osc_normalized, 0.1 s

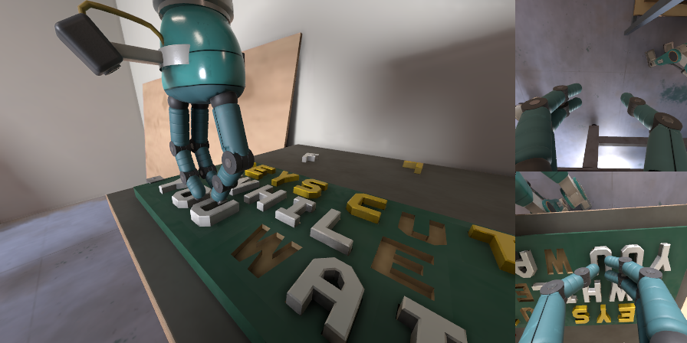R 329 135 50, 0 0 -100, 41 91 0, 7, tips 0 -11 144, 12 13 145, -12 12 145. L 251 636 153, 0 0 -100, -43 -90 0, 56, tips 0 37 145, 12 -35 147, -12 -36 146. Base. Camera 183 31 131, 88 32 -34, 34 -94 0

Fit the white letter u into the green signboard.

[0.000, 0.000, 0.000, 0.000, 0.000, 0.000, 0.95, 0.000, -0.056, 0.030, 0.000, 0.038, 0.027, 0.000, 0.036, 0.027, 0.000, 0.000, 0.000, 0.000, 0.000, 0.000, 0.11, 0.000, 0.000, 0.000, 0.000, 0.000, 0.000, 0.000, 0.000, 0.000, 0.000, 0.000, 0.000]
